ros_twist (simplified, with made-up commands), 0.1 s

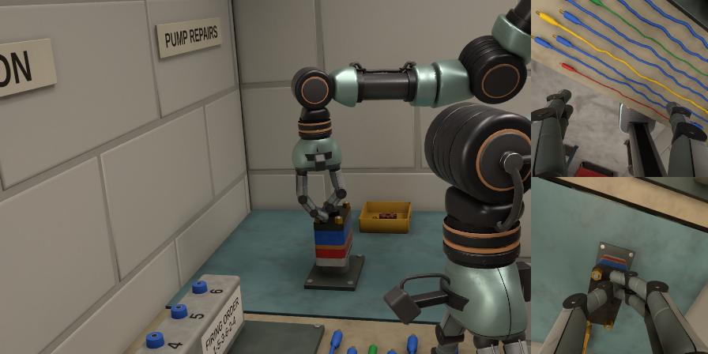R 515 -405 139, -1 0 -100, 99 -13 -1, 0, tips 0 -5 144, 12 -4 142, -12 -5 142. L 544 237 163, 0 0 -100, 0 -100 0, 126, tips 0 75 145, 12 -74 147, -12 -74 147. Base. Camera 789 686 521, -15 -95 -26, -98 18 -8

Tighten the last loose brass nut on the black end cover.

right_twist: {linear: {x: -0.001, y: 0.006, z: 0.000}, angular: {x: -0.01, y: 0.01, z: -2.03}}
right_gripper: {position: 0.000}
right_thumb: {thumb_x: 0.000, thumb_y: 0.000, thumb_z: 0.000}
right_index: {index_x: 0.000, index_y: 0.000, index_z: 0.000}
right_middle: {middle_x: 0.000, middle_y: 0.000, middle_z: 0.000}
left_twist: {linear: {x: 0.000, y: 0.000, z: 0.000}, angular: {x: 0.00, y: 0.00, z: 0.00}}
left_gripper: {position: 0.126}
left_thumb: {thumb_x: 0.000, thumb_y: 0.000, thumb_z: 0.000}
left_index: {index_x: 0.000, index_y: 0.000, index_z: 0.000}
left_middle: {middle_x: 0.000, middle_y: 0.000, middle_z: 0.000}
cmd_vel: {linear: {x: 0.000, y: 0.000}, angular: {z: 0.00}}
